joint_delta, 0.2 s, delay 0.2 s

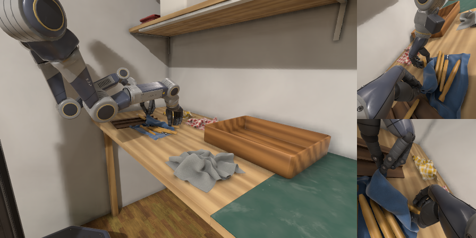R joints -34 42 34 58 3 -66 -40, 597 26 775, -2 3 -100, 74 68 0, 22, tips 15 28 124, 21 65 125, 4 65 125, -13 66 121, -27 68 110. L joints 5 20 -1 94 27 -81 -29, 519 134 826, 0 -13 -99, -85 53 -7, 0, tips 13 -44 124, 23 -52 126, 3 -52 125, -13 -47 122, -28 -49 109. Torso joints 554. Base. Camera 74 -766 1070, 56 78 -27, 81 -58 1

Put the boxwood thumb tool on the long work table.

R500500500499500501500492t500504500i500497500m500495500r500495500l500493500 Lt507467482i496522490m502511495r500500500l500500500 B500500500
